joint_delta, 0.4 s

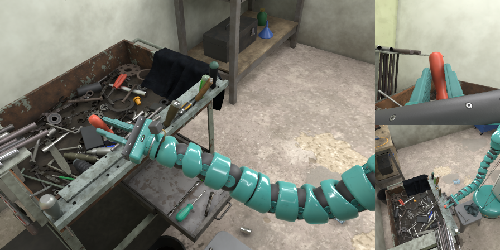R joints -11 13 -14 18 16 -2 122, 820 177 608, 86 39 32, 29 -90 32, 23. Torso joints 476. Camera 261 434 1136, 51 -51 -69, -76 -65 -8

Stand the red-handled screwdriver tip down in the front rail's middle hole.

R490498488476519591523494
